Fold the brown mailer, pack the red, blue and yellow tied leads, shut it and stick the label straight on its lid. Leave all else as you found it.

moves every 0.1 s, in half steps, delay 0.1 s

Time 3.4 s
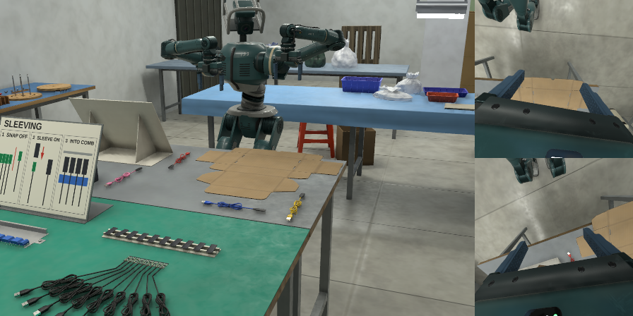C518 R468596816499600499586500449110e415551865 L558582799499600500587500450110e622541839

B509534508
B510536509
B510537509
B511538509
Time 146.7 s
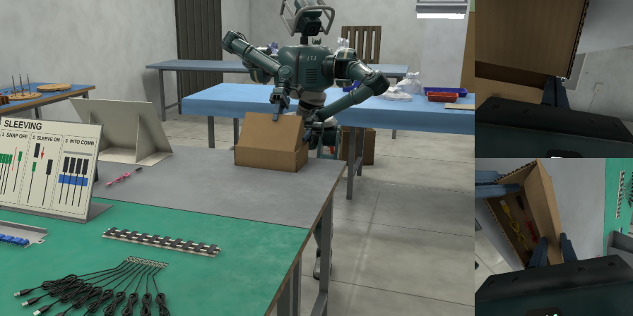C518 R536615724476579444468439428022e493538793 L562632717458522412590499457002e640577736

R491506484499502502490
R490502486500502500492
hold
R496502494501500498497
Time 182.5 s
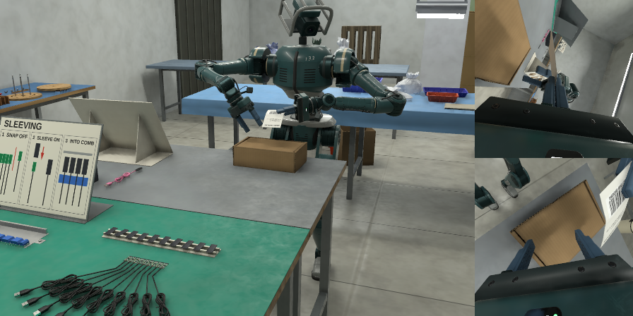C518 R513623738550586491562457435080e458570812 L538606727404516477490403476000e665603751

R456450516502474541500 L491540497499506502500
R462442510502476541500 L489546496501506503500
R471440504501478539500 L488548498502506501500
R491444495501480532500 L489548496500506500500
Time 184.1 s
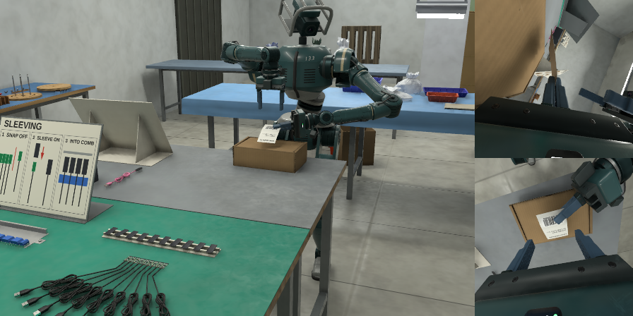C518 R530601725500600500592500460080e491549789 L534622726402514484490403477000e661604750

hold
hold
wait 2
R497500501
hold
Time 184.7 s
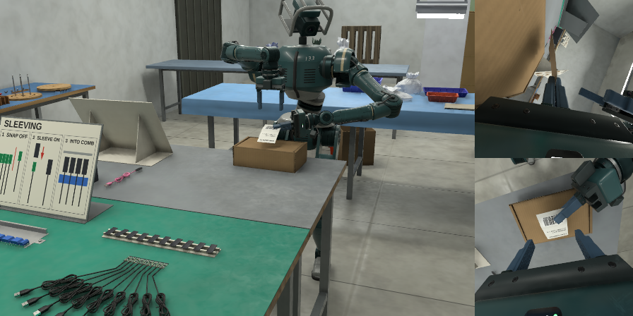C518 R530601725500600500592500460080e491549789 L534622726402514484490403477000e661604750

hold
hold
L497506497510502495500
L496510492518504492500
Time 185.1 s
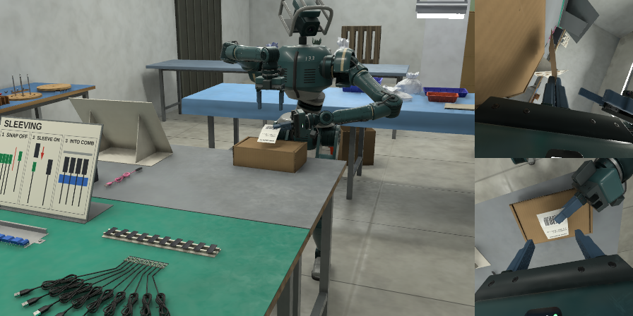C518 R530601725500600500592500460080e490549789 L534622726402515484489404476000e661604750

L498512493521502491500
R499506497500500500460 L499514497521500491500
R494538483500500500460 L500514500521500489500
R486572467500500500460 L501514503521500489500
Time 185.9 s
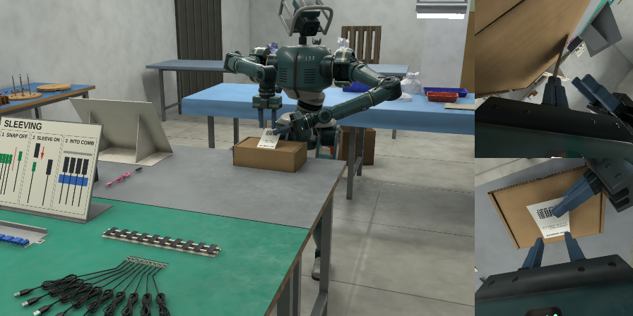C518 R526621716500600500592500460037e494559785 L534628726406532493476419447000e656584740

R494566487 L500506500510500495500
R498556495
R499546497
R500536500
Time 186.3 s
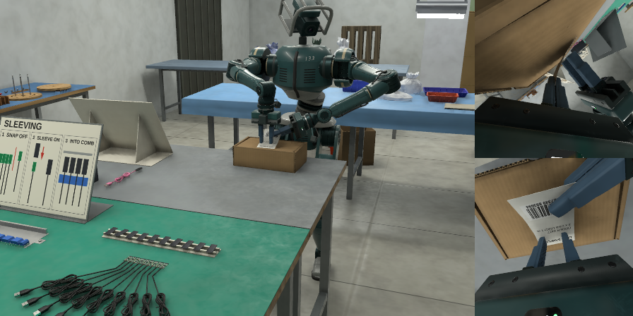C518 R525635714500600500592500460031e496568783 L534629726407536495474423441000e652576738

R500520500
R500510500500502500500
L499498504500502500500
hold
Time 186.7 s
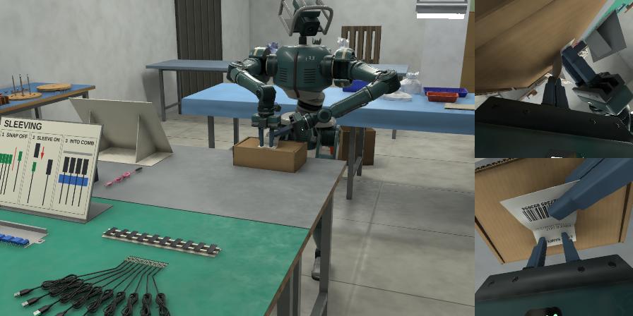C518 R526637714500600500592500460031e497570783 L534629726407536495473424441000e652576738

L499496502
hold
hold
L499496504499500502513
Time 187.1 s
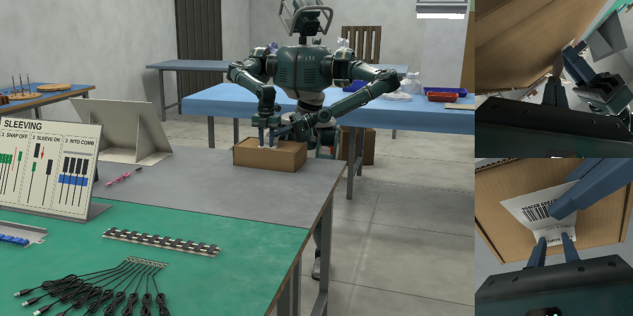C518 R526637714500600500592500460031e497570783 L534629726407536496473424441000e652575738

hold
hold
L501502498
L501502503
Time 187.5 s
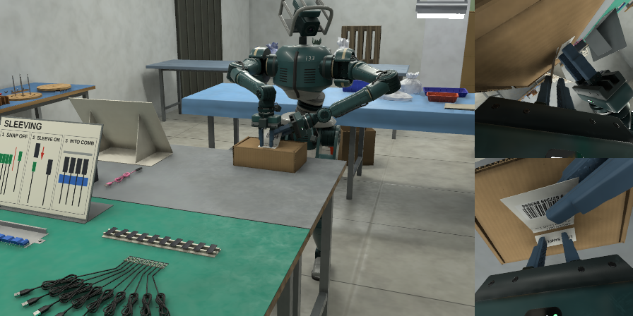C518 R526637714499600499592500460031e497570783 L534629726407536495474423442013e653577738

L508502520
L517502540
L523502549
L525498543500500500532
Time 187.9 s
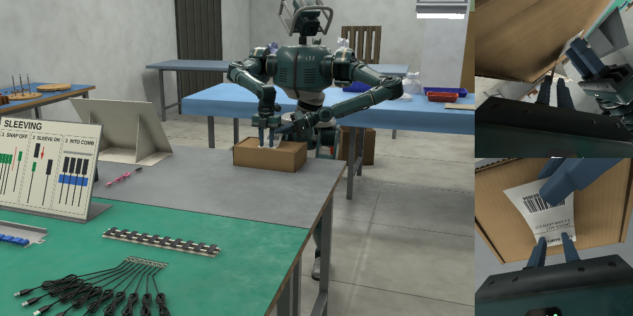C518 R526637714499600499592500460031e497570783 L537629732407536495473423442013e657583741

L530492517
R498510499 L538484495
L544480480
R497504501 L548480475e508382490
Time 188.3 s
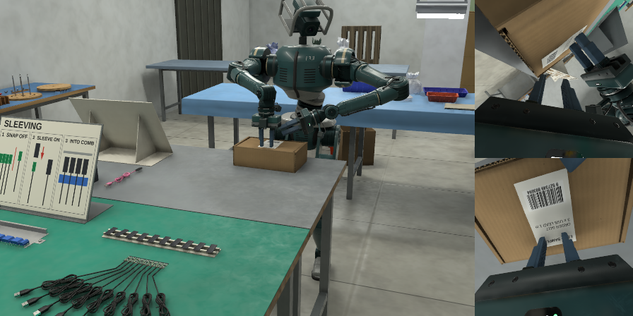C518 R526637714499600500592500460031e497570783 L544626735407536495473423442036e666585745

R499494502 L553478473e504386501
R500484506e492484504 L556476474e508404512
R512482526e478474509 L561474473e514418520
R521488548 L564470472e526438529
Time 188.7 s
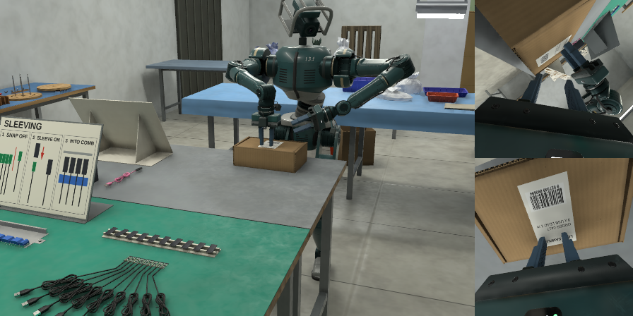C518 R526635715500600500591500460031e496569783 L556621729407535495474423442045e668562746

R519508546 L546480479e527474525
R510524525 L521492491503502499500e515496512
R504526508
hold
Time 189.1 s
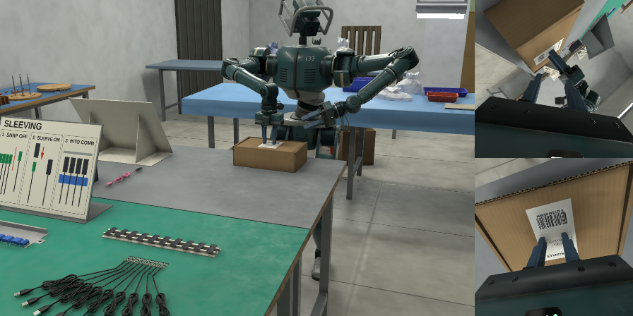C518 R529638723500600499591500460031e490566786 L564617726407536496473423441045e673555751

R501500503
R501486503
R509480521
R521484548
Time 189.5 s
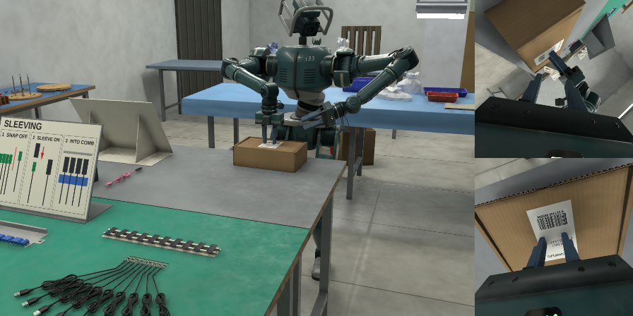C518 R530636724500600500591500459031e490566786 L564618726407536496473424441045e673555750

R520504550 L500500500
R512526526
R504530508
R501516503
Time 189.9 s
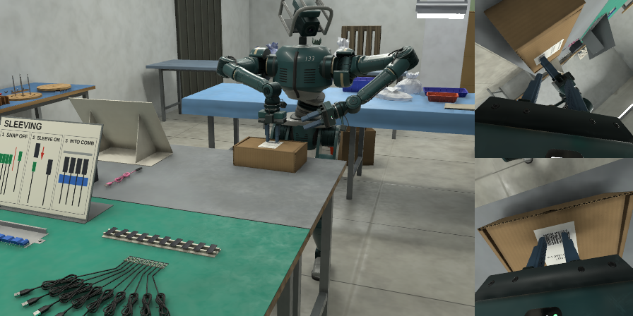C518 R533638732500600500591500460031e486564788 L564617726407536496473423441045e673555750

hold
hold
R500466500503500499530
R499422497
R498396495
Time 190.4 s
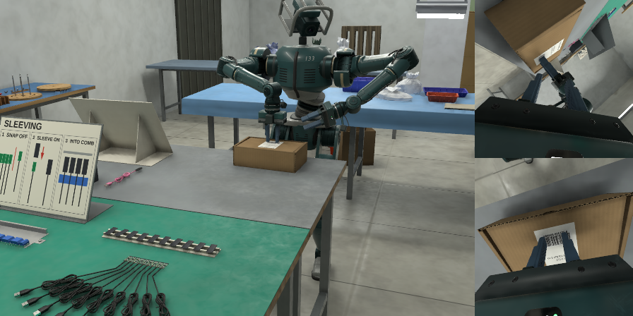C518 R533633732500600500591500459036e486561788 L564618725407536496473424441045e673555750

R500394496500498500500
R498396495e507444509
R500402496
R501440498
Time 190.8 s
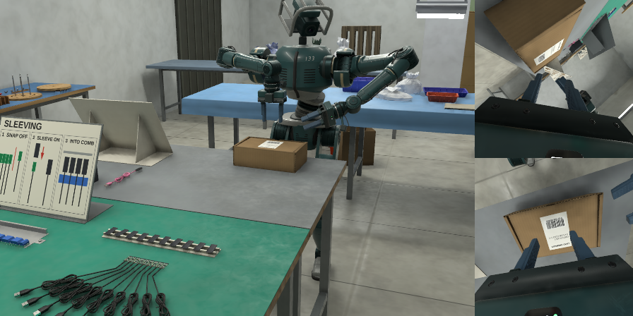C518 R532613731500600500592500460061e486552790 L564618726407536496473424441045e673555750

hold
hold
R498502499
hold
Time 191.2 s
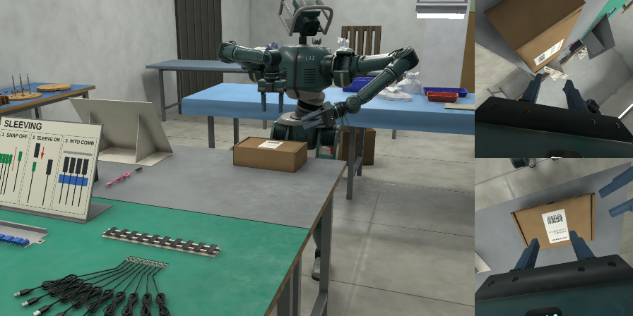C518 R533605730500600500592500460061e487549790 L564618726407536496473424441045e673555750

hold
hold
hold
hold
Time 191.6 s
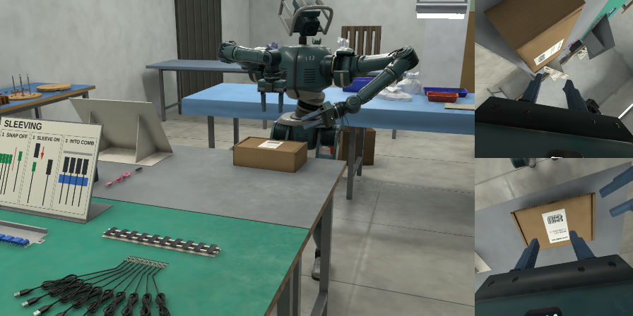C518 R532605730500600500592500460061e487549790 L564618726407536496473423441045e673555750

hold
hold
hold
hold
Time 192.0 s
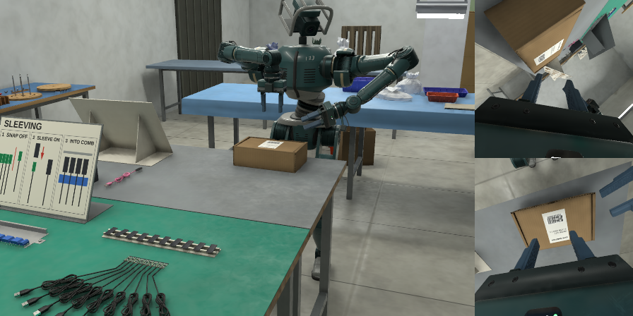C518 R532605730500600500592500460061e487549790 L564618726407536496473423441045e673555750

done
